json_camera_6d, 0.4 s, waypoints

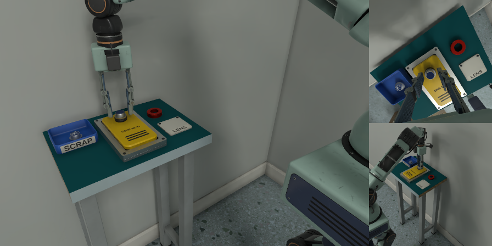R -187 -44 741, 0 86 50, 96 -15 25, 44. Camera 406, 0 -86 -51
{"arm": {"position": [-0.187, -0.044, 0.741], "rotation": [-0.292, -0.481, 0.826, 0.956, -0.150, 0.251], "gripper": 0.044}}

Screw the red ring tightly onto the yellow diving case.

{"arm": {"position": [-0.173, -0.073, 0.739], "rotation": [-0.301, -0.480, 0.824, 0.954, -0.155, 0.258], "gripper": 0.064}}
